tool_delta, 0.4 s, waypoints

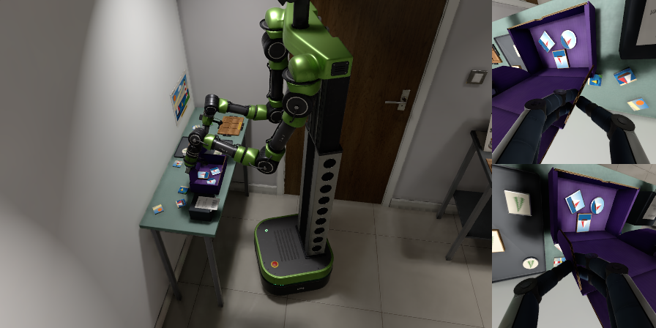R -298 1316 1584, -31 89 -34, 6 -33 -94, 0, tips 0 -9 143, 12 5 144, -12 8 144. L -338 1315 1359, -17 89 42, -39 33 -86, 0, tips 0 11 144, 12 -1 144, -12 -9 145. Base. Camera 2364, -3 69 72, 100 4 0

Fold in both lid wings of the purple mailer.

R525514508501468515501t500513493i500487493m500492496 L525486508500468485500t500485493i500513493m500511494 B500500500
